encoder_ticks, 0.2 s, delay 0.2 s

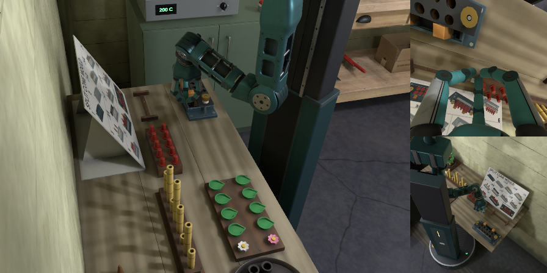R joints 75 -10 122 -32 -87 -131, 102 -281 941, -1 0 -100, 63 77 -1, 8, tips 0 -14 150, 10 6 149, -10 6 149. Torso joints 811. Base. Camera 910 544 1741, -57 -51 -64, -70 71 6
2904,1939,3435,1689,1063,552,8,0,-14,150,10,6,149,-10,6,149,811,0,0,2048

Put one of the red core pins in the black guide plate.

2738,1971,3389,1686,1063,586,20,0,-19,153,15,9,153,-16,10,153,811,0,0,2048
